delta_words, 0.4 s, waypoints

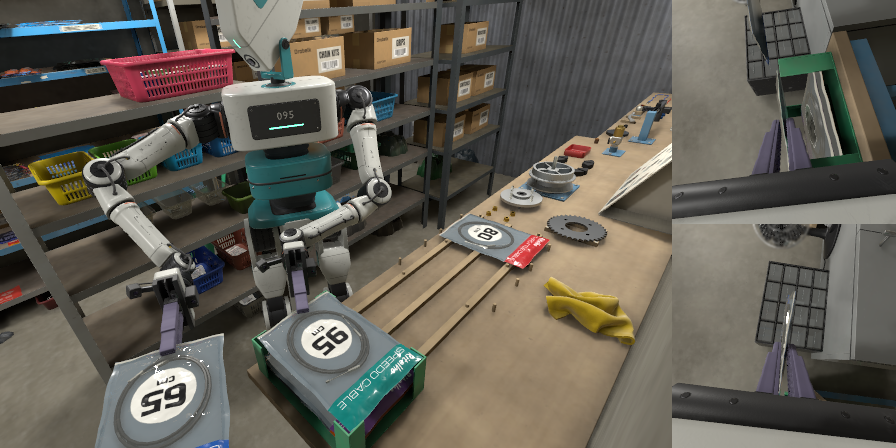R -321 485 429, 31 -1 -95, 0 100 -1, 10. L -102 517 547, 18 2 -98, -1 100 1, 10. Base. Camera 610, -3 50 87, 100 7 0

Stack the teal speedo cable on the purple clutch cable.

R up 1 tipaway 0 close 10 L down 33 tipaway 1 tipleft 1 open 15 B500500500
